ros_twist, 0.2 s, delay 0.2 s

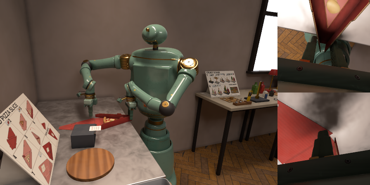R 394 -310 35, 0 0 -100, -89 -45 0, 0. L 252 -79 25, 0 0 -100, -64 -77 0, 29. Base. Camera 1150 513 506, -83 -49 -27, -52 86 3

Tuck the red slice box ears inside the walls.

right_twist: {linear: {x: -0.031, y: 0.036, z: -0.017}, angular: {x: 0.00, y: 0.00, z: -0.15}}
right_gripper: {position: 0.000}
left_twist: {linear: {x: 0.000, y: 0.000, z: 0.000}, angular: {x: 0.00, y: 0.00, z: 0.00}}
left_gripper: {position: 0.028}
cmd_vel: {linear: {x: 0.000, y: 0.000}, angular: {z: 0.00}}
